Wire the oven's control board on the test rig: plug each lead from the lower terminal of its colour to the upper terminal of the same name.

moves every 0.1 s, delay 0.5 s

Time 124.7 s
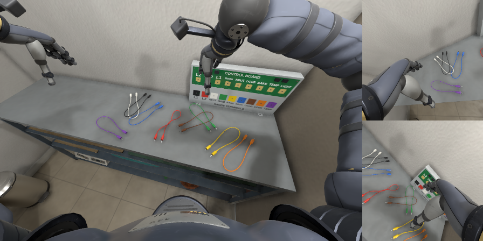C552 R521560339500600500497500600096t515488623i521606624m504606625r487607622l472604602e600532304 L406552341500600500503500400096t515512623i521394624m504394625r487393622l472396602e370557269 E498552

hold
Rm500498500
Ri498500500m500481499r500489501l500498501
Ri496500500m500456485r500458494l502476507
Ri495500500m502445462r502437467l506446496
Rm502459456r503450448l507439468
Ri498500500m502483469r502477457l505462455
Rl501489465
Rm500499494l500500486
Rm500500496r500500498l500501494
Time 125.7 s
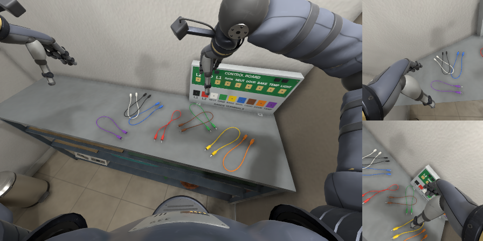C552 R521560339500600500497500600086t515488623i518605624m504572617r487577620l473589608e600532304 L406552341500600500503500400096t515512623i521394624m504394625r487393622l472396602e370557269 E498552

Rm500500497r500500498 B500500502
Rr500500498 B500500507
Rr500500498 B500500514
B500500521
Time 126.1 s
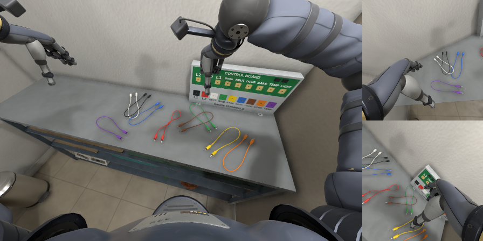C552 R521560339500600500497500600072t515488623i516605624m506544578r490539571l478538564e600532304 L406552341500600500503500400096t515512623i521394624m504394625r487393622l472396602e370557269 E498552

Rr500500498 L498500499 B500500528
Rr500501499 B500500535
R499500500r500501499 B500500541
B500500546
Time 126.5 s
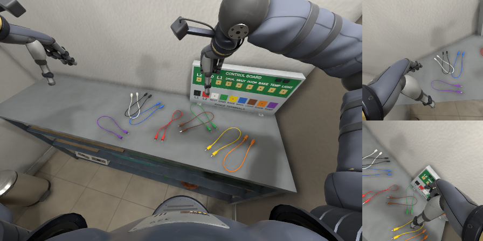C552 R521560339500600500497500600072t515488623i515605624m506544575r490539569l478539560e600532304 L406551341500600500503500400096t515512623i521394624m504394625r487393622l472396602e370557269 E498552

B500500552
R499500499 B500500557
L499500499 B500500563
B500500567
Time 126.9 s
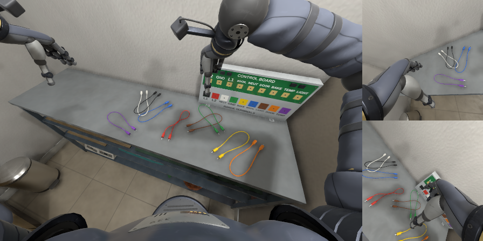C552 R521560339500600500497500600072t515488623i515605624m506544575r490540567l478539560e600532304 L405552340500600500503500400096t515512623i521394624m504394625r487393622l472396602e370557269 E498552

R499499500 B500500571
B500500575
B500500578
B500500581
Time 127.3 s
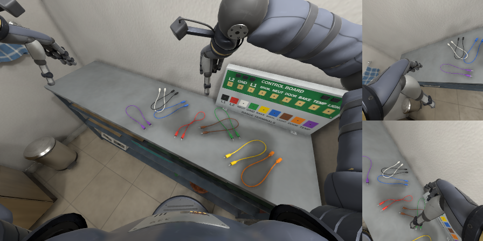C552 R521560339500600500497500600072t515488623i515605624m506544575r490540566l478539560e601532301 L405552340500600500503500400096t515512623i521394624m504394625r487393622l472396602e371557272 E498552

B500500583
B500500585
B500500585
R500500499 L500499499 B500500586
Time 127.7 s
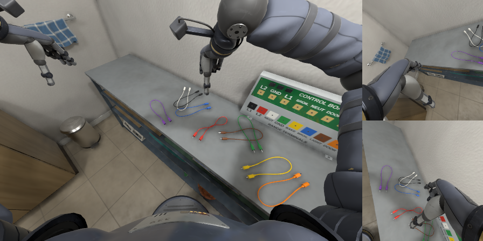C552 R521560339500600500497500600072t515488623i515605624m506544575r490540566l478539560e602532301 L405552340500600500503500400096t515512623i521394624m504394625r487393622l472396602e372557272 E498552

B500500586
B500500585
L500500499 B500500584
B500500582
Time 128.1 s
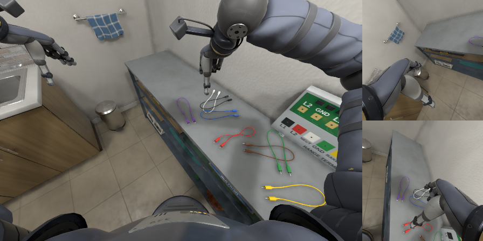C552 R521560339500600500497500600072t515488623i515605624m506544575r490540566l478539560e602532301 L405552340500600500503500400096t515512623i521394624m504394625r487393622l472396602e372557273 E498552

B500500580
B500500577
B500500574
B500500569
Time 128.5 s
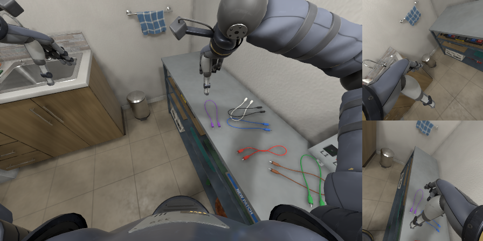C552 R521560339500600500497500600072t515488623i515605624m506544575r490540566l478539560e602532301 L405551340500600500503500400096t515512623i521394624m504394625r487393622l472396602e372557272 E498552

B500500565
B500500560
B500500555
L501500500 B500500549
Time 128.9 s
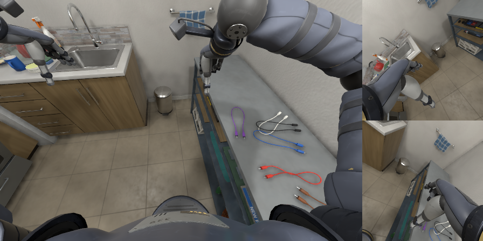C552 R521560339500600500497500600072t515488623i515605624m506544575r490540566l478539560e602532301 L405552340500600500503500400096t515512623i521394624m504394625r487393622l472396602e372557272 E498552

R502500500 B500500543
B500500537
L502499500 B500500531
B500500524
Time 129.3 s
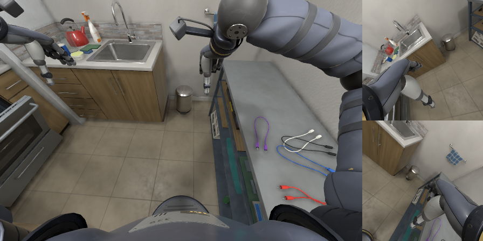C552 R521560339500600500497500600072t515488623i515605624m506544575r490540566l478539560e601532302 L405552340500600500503500400096t515512623i521394624m504394625r487393622l472396602e371557271 E498552

L501500501 B500500517
R502500499 L501500501 B500500511
B501500503
R501500500 B506500492
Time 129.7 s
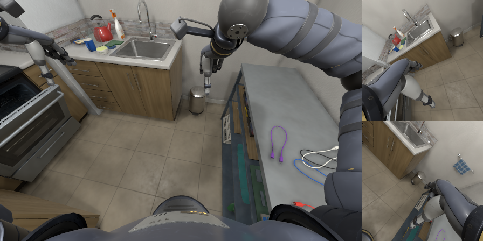C552 R521560339500600500497500600072t515488623i515605624m506544575r490540566l478539560e601532303 L405552340500600500503500400096t515512623i521394624m504394625r487393622l472396602e371557270 E498552

B515500477
L502501503 B525499462
R502502505 L503502506 B534498449
R503502505 B542498439
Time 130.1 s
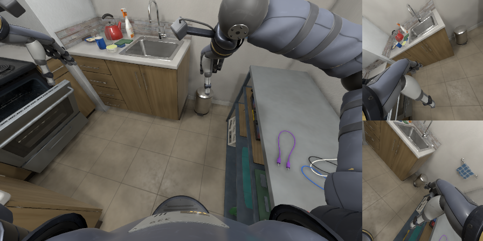C552 R521560339500600500497500600072t515488623i515605624m506544575r490540566l478539560e600532304 L406552340500600500503500400096t515512623i521394624m504394625r487393622l472396602e371557269 E498552

L503500504 B547497433
R502500500 B550497428
B551497427
B550497429
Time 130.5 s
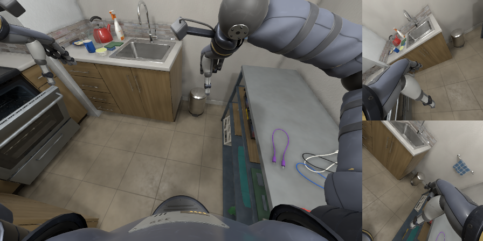C552 R521560339500600500497500600072t515488623i515605624m506544575r490540566l478539560e599532305 L406551341500600501503501400096t515512623i521394624m504394625r487393622l472396602e370557266 E498552

B546497433
B540497441
B533498453
B524499467
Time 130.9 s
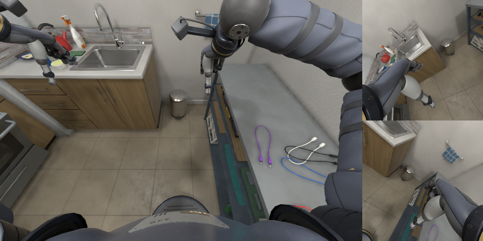C552 R522560339500600500497500600072t515488623i515605624m506544575r490540566l478539560e598532303 L406552341500600500503500400096t515512623i521394624m504394625r487393622l472396602e370557263 E498552

L498498495 B514499482
R497498496 L497499495
R497498497 L497499495
hold
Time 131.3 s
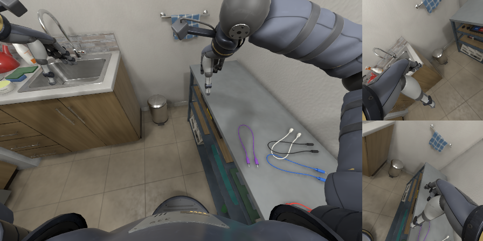C552 R521560339500600499497501600072t515488623i515605624m506544575r490540566l478539560e598532302 L406552341500600499503499400096t515512623i521394624m504394625r487393622l472396602e370557264 E498552

hold
hold
hold
hold
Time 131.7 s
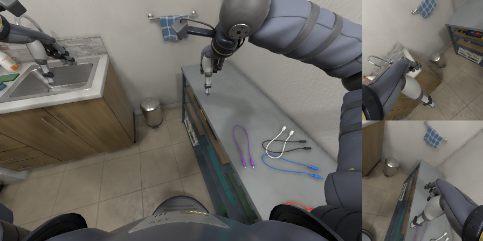C552 R521560339500600499497501600072t515488623i515605624m506544575r490540566l478539560e600532303 L406552341500600500503500400096t515512623i521394624m504394625r487393622l472396602e371557269 E498552

hold
B500500500
R500501499
R498503499498500502500
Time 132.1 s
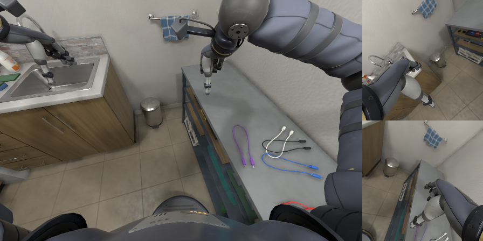C552 R521560339500600500497500600072t515488623i515605624m506544575r490540566l478539560e600532303 L406551341500600500503500400096t515512623i521394624m504394625r487393622l472396602e370557269 E498552

R495507497496500505500
R492510493494500507500e503504499
R489513489491500510500e503506499
R486515486488501512500e506509499
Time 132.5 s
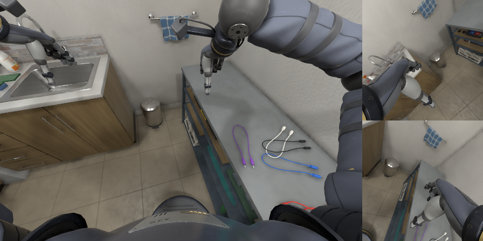C552 R521560339500600500497500600072t515488623i515605624m506544575r490540566l478539560e600532304 L406551341500600500503500400096t515512623i521394624m504394625r487393622l472396602e371557269 E498552

R483518483486502515500e506513499
R480518480483503518500e507514498
R478516476479504520500e507517498
R476512473476505522500e508518497
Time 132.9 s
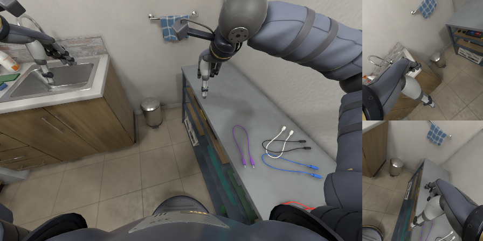C552 R518563336492599493497507600072t515488623i515605624m506544575r490540566l478539560e600534304 L406551341500600500503500400096t515512623i521394624m504394625r487393622l472396602e371557269 E498552

R474507470473507524500e509519496
R473499470470509525500e508520496
R473490472467510526500e507522496
R473482476464511527500e506521496
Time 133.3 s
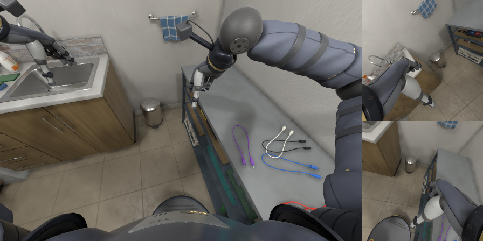C552 R511570329472593475496525597072t515488623i515606624m506544575r490540566l478539560e603538303 L406551341500600500503500400096t515512623i521394624m504394625r487393622l472396602e371557269 E498552

R475472483462512528500e507522495
R479463492461513528500e505521495
R484456503460513529500e504522495
R490452514460514529500e503522495
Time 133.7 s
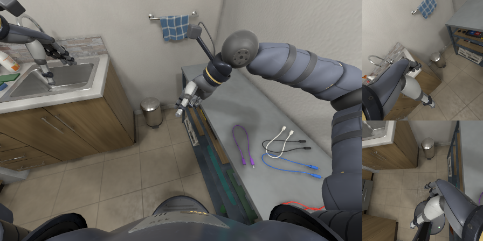C552 R497571314437556446490563577072t515488623i515606624m506544575r490540566l478539560e606546302 L406551341500600500503500400096t515512623i521394624m504394625r487393622l472396602e371557269 E498552

R497452526459515529500e503521495
R504453538459516528500e502522495
R511458550458517527500e499523496
R519468558457518527500e499522495
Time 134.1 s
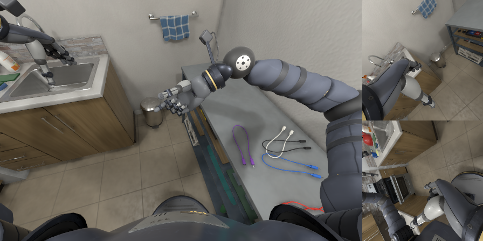C552 R486555308416493446469587537072t515488623i515606624m506544575r490540566l478539560e608556300 L406552341500600500503500400096t515512623i521394624m504394625r487393622l472396602e371558269 E498552

R526481565455519525500e500522494
R532497569454519523500e499522494
R535513568453518521500
R536531564451518519500
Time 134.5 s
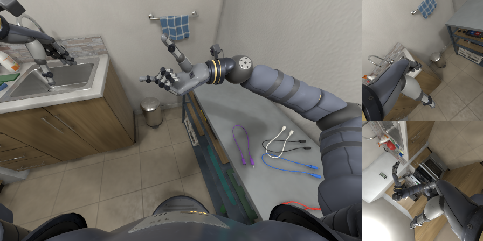C552 R485533323423437488437577497072t515488623i515606624m506544575r490540566l478539560e609564298 L406551341500600500503500400096t515512623i521394624m504394625r487393622l472396602e371557269 E498552

R537546557450517517500e497522492
R536559547450515515500e497522491
R533569535450513513500e498521490
R531577521449512511500e499520489
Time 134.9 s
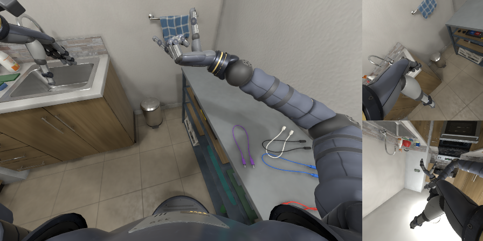C552 R498527353455428553411540478072t515488623i515606624m506544575r490540566l478539560e609572296 L406551341500600500503500400096t515512623i521394624m504394625r487393622l472396602e371557269 E498552

R531582508450511509500e501519487
R531583495451509507500e503517486
R532580482451508506500e505514484
R533575471452507504500e507512483
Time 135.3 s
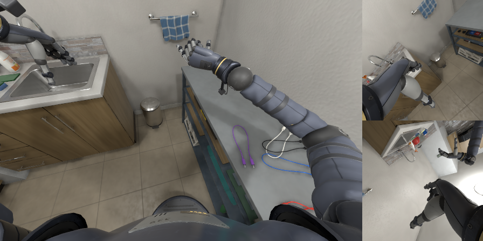C552 R515550378485480597401501485072t515488623i515606624m506544575r490540566l478539560e608581293 L406552341500600500503500400096t515512623i521394624m504394625r487393622l472396602e371557269 E498552

R534568462454505503500e509510482
R535559454456504503500e510508481
R536548449458503502500e511505480
R536538447461502502500e511503480
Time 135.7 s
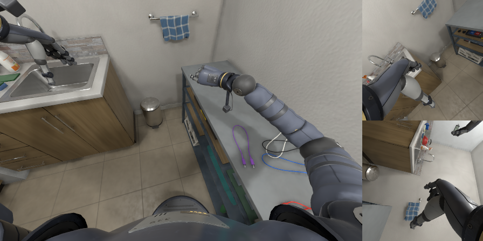C552 R529588379498550587401485506072t515488623i515606624m506544575r490540566l478539560e609589287 L406551341500600500503500400096t515512623i521394624m504394625r487393622l472396602e371557269 E498552

R535527448464501502500e511501481
R533518450467499503500e511499483
R531510453471499503500e511498484
R528504458474498503500e510497485
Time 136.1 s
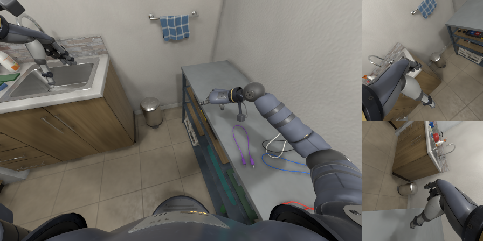C552 R543617359498593537403489523072t515488623i515606624m506544575r490540566l478539560e613593279 L406551341500600500503500400096t515512623i521394624m504394625r487393622l472396602e371557269 E498552

R525499463478498503500e508496488
R522496468481498503500e507497489
R519495473484498503500e506497491
R516494478487498503500e505497493
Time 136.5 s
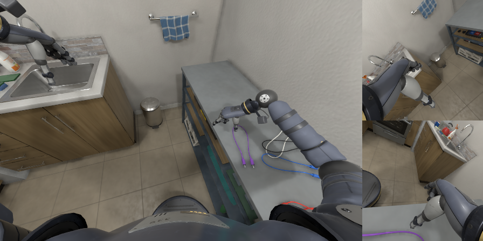C552 R558628335494599487404498526072t515488623i515606624m506544575r490540566l478539560e618594270 L406552341500600500503500400096t515512623i521394624m504394625r487393622l472396602e370557269 E498552

R513494483490498502500e504497494
R510496487492498502500
R506497492495499501500
R503498496
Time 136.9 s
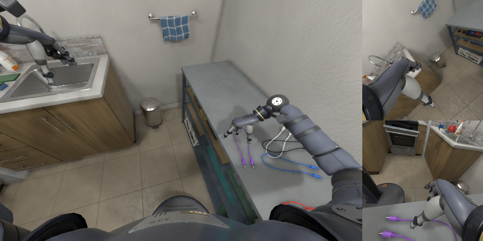C552 R568627318490590457403500524072t515488623i515606624m506544575r490540566l478539560e622593263 L406552341500600500503500400096t515512623i521394624m504394625r487393622l472396602e370557269 E498552

hold
hold
hold
R505503503t500507502i500493502
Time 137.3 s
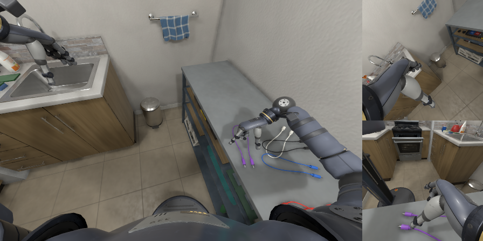C552 R572625312488583446402500522072t515488623i515606624m506544575r490540566l478539560e624592260 L406552341500600500503500400096t515512623i521394624m504394625r487393622l472396602e370557269 E498552

R511507505499501500500t500512501i500489501
R514515504499502501500t500511501i500489501
R513522501500502501500t500510499i500488495
R509523497500502500500t500509494i500488488
R505519495t500511488i501487483
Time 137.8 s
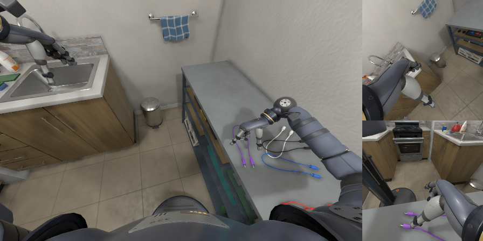C552 R573625310488582444402500521072t515488623i515606624m506544575r490540566l478539560e625591260 L406552341500600500503500400096t515512623i521394624m504394625r487393622l472396602e370557269 E498552

R502514494t501511483i501490487
R500509495t501510487i501490494
R500504497t501512493i501490499
R500501499t500510498i500495500
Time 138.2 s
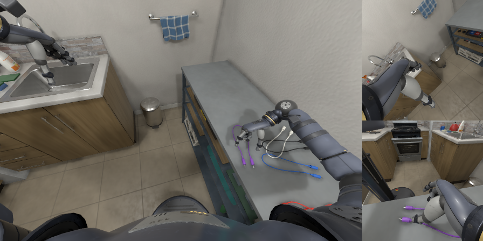C552 R578631312486581444403499523052t515501624i515591625m506544575r490540566l478539560e624592259 L406552341500600500503500400096t515512623i521394624m504394625r487393622l472396602e370557269 E498552

Rt500504500i500496500
hold
Rt500499500
Rt500502500
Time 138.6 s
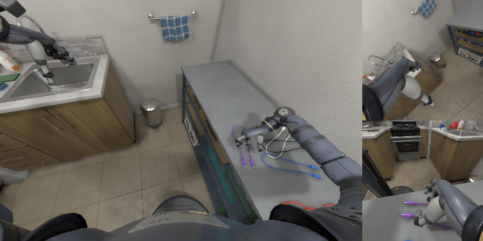C552 R579637310486581444403500525029t517515608i517575608m506544575r490540566l478539560e624594257 L406552341500600500503500400096t515512623i521394624m504394625r487393622l472396602e370557269 E498552

Rt500503500i500499500
Rt500501499i500497499l501500499
R499501498t501502500i500499500
R495506491501500500500t501504498i501496498m500500499r500500499
R492512484t501501500i500501500m500500499
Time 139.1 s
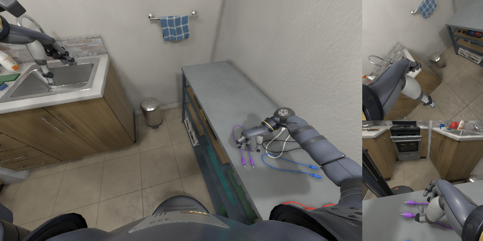C552 R579637309486582444403500524018t517523607i517568608m506544575r490540566l478539560e624593257 L406552341500600500503500400096t515512623i521394624m504394625r487393622l472396602e370557269 E498552

R491514482m501500500
R492513483t500499501m500500501
R495511488500499500500
R497510493
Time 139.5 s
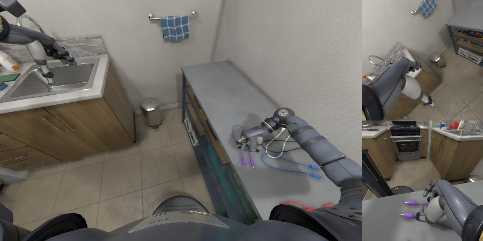C552 R579637309486582444403500524014t517525606i517566608m506544574r490540566l479539560e624594257 L406552341500600500503500400096t515512623i521394624m504394625r487393622l472396602e370557269 E498552

R496507498500500500500
R495504500
R495504501
R495505501
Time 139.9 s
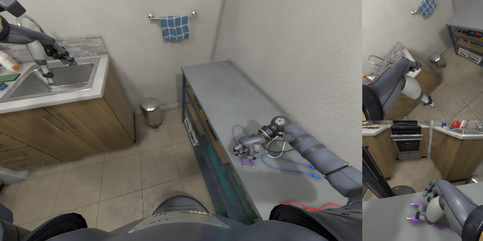C552 R576643302486582445403500524013t518527606i517567607m507544574r490540566l479539559e625594251 L406552341500600500503500400096t515512623i521394624m504394625r487393622l472396602e370557269 E498552

R496507501
R497508501t497499501
Rt496498502
R500506500t495502502i500496500
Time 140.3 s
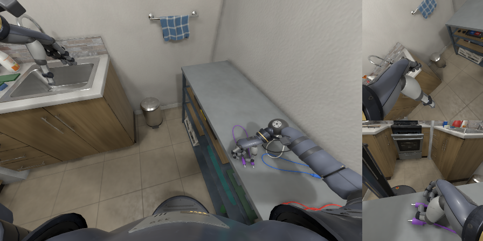C552 R574646301486582445403500524013t518527606i517567608m506544575r490540566l479539559e625595250 L406552341500600500503500400096t515512623i521394624m504394625r487393622l472396602e370557269 E498552

Rt496502502
Ri501495500
Rt496501502i501495500
Ri500495500
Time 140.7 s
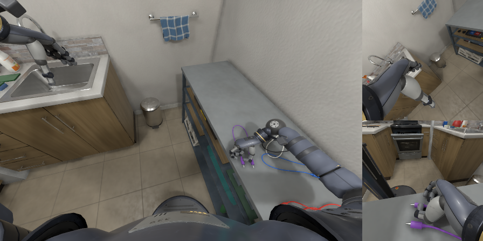C552 R572647302486582445403500524012t521529604i517567608m506544575r490540566l479539559e624596251 L406552341500600500503500400096t515512623i521394624m504394625r487393622l472396602e371557269 E498552

Rt495500503i500495500
Rt495501503i500495500
Rt495501503i501495500
Rt495502503i501495500
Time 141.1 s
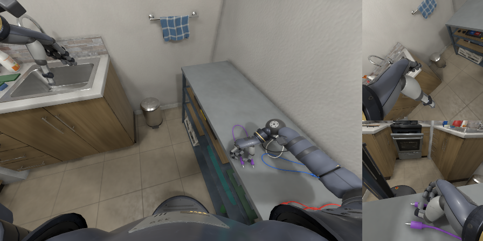C552 R572647302486582445403500524006t522532604i518563608m506544575r490540566l479539559e624597251 L406552341500600500503500400096t515512623i521394624m504394625r487393622l472396602e371557269 E498552

Ri501495500
Rt495500503
Rt495501502
hold
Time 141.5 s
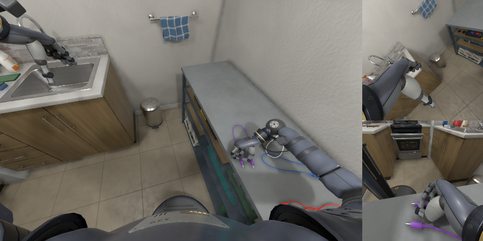C552 R572647302486582445403500524000t523536604i518557608m506544574r490540566l479539559e624597251 L406552341500600500503500400096t515512623i521394624m504394625r487393622l472396602e371557269 E498552

Rt495501502
hold
Rt495501502
Rt494501502
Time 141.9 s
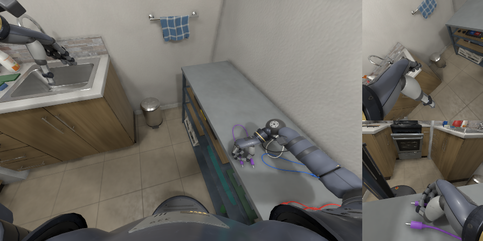C552 R572647302486582445403500524000t523539604i519552608m506544574r490540566l479539559e624597251 L406552341500600500503500400096t515512623i521394624m504394625r487393622l472396602e371557269 E498552

R501501501t494501502i500498499
Rt494497502
Rt496499500i501496497m500500498r500500499l500500499
Rm500500497r500500497l500500498
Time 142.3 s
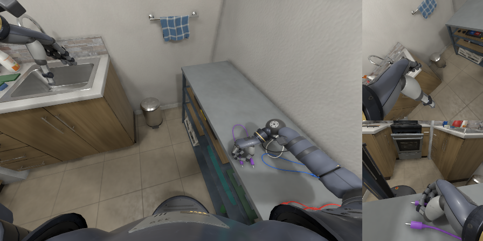C552 R572647302486582445403500524000t523541604i519553609m506544575r490540566l479539559e624597251 L406552341500600500503500400096t515512623i521394624m504394625r487393622l472396602e371557269 E498552

Rm500500497l500500497
R500500500m500500497r500500497
Ri500497499m500500497r500501498l500501498
Rm500500497
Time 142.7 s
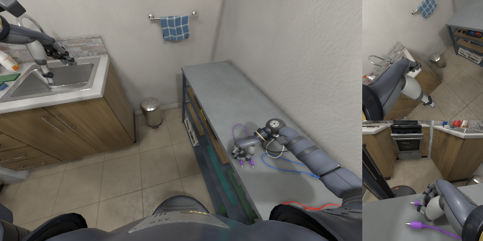C552 R572647302486582445403500524000t521542605i519553609m506544575r490540566l479539559e624596251 L406552341500600500503500400096t515512623i521394624m504394625r487393622l472396602e371557269 E498552

Rr500501499
R500500500i500497498
hold
Rt498501500
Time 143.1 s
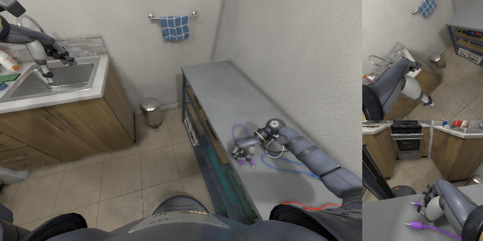C552 R572646301486582445403500524000t520541605i520552608m506544571r490540562l479539556e624596251 L406552341500600500503500400096t515512623i521394624m504394625r487393622l472396602e371557269 E498552

hold
hold
Rt498498501i500501499m500500501
Rt498492503i499508500m500500502r500500502l500500502
